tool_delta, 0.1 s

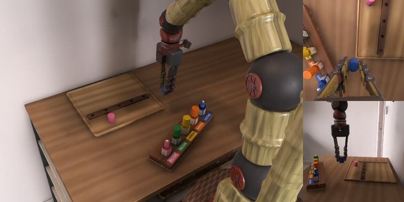R 85 738 963, -1 100 1, -60 -1 80, 25. Base. Camera 878, 3 65 76, 100 -4 0

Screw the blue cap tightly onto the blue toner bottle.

R462453482501499468494 B500500500
